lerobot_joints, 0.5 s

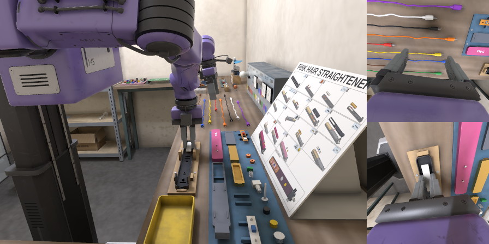R joints 89 7 65 101 61 78 -15, 358 50 34, 0 0 -100, 100 -1 0, 16. L joints 101 84 67 115 58 83 -1, 456 385 121, 16 -2 -99, -15 -99 0, 94. Torso joints 784. Base. Camera 423 -661 348, -10 94 -32, 99 9 -7
{"right_j1.pos": 88.9, "right_j2.pos": 7.1, "right_j3.pos": 65.4, "right_j4.pos": 101.5, "right_j5.pos": 61.3, "right_j6.pos": 78.3, "right_j7.pos": -15.4, "right_grip.pos": 16, "left_j1.pos": 100.8, "left_j2.pos": 84.3, "left_j3.pos": 66.6, "left_j4.pos": 114.9, "left_j5.pos": 58.0, "left_j6.pos": 82.6, "left_j7.pos": -0.6, "left_grip.pos": 100, "t1.pos": 783.6, "forward.pos": 0.0, "left.pos": 0.0, "turn_left.pos": 0.0}

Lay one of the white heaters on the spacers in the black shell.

{"right_j1.pos": 92.4, "right_j2.pos": 9.2, "right_j3.pos": 67.5, "right_j4.pos": 100.7, "right_j5.pos": 65.1, "right_j6.pos": 80.5, "right_j7.pos": -20.8, "right_grip.pos": 37, "left_j1.pos": 100.9, "left_j2.pos": 84.3, "left_j3.pos": 66.6, "left_j4.pos": 114.9, "left_j5.pos": 58.0, "left_j6.pos": 82.7, "left_j7.pos": -0.6, "left_grip.pos": 100, "t1.pos": 783.5, "forward.pos": 0.0, "left.pos": 0.0, "turn_left.pos": 0.0}
